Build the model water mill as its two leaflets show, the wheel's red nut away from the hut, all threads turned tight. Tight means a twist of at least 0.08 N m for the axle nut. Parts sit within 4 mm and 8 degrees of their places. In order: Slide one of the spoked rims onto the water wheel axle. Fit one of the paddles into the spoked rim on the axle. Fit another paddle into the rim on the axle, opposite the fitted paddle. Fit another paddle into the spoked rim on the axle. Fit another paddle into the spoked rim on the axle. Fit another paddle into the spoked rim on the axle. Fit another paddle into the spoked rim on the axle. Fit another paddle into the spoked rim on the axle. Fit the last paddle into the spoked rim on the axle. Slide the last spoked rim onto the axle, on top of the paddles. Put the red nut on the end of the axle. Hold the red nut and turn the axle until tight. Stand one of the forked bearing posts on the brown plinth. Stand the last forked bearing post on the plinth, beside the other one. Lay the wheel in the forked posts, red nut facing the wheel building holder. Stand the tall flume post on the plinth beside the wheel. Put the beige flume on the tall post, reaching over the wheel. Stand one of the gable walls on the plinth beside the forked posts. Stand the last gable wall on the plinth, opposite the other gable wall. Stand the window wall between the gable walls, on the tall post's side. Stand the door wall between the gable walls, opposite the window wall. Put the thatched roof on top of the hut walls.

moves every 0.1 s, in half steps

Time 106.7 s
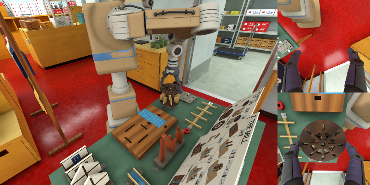C533 R546613433500600500431500573125t500426647i500568648e559516390 L518559555500600500473500596126t500575646i500426647e473476582

R498522499e500514504
R499534497501500498500e500522504
R499534497e500522504
R498526499
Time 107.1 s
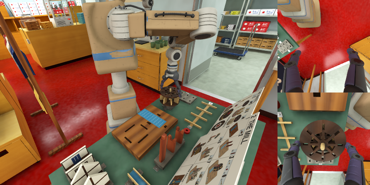C533 R546620433500600500431500573125t500426647i500568648e559519391 L518559555500600500473500596126t500575646i500426647e473476582

R498516499
R498508499
R496506498
R497506496
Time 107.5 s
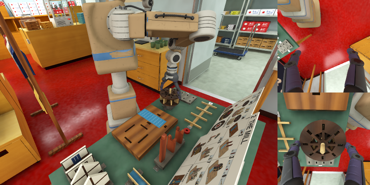C533 R546623434500600500431500573125t500426647i500568648e559522392 L518559555500600500473500596126t500575646i500426647e473476582

R499506497
R499504497
R498502499
R498500499
